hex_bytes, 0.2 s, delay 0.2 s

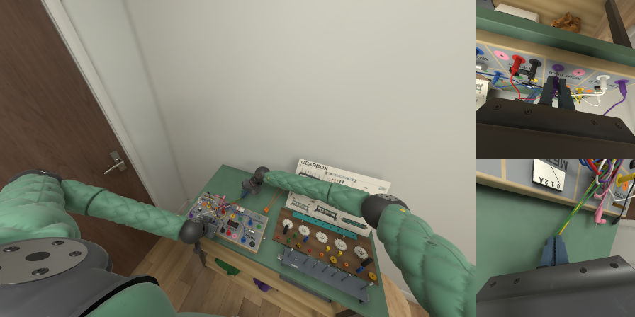R 31 796 613, -50 86 -4, -87 -50 2, 3. L -124 757 409, 25 79 56, -91 0 42, 11. Camera 827, 0 63 78, 100 0 0

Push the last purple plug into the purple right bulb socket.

800800800800800800FFF844803849800800800FFF
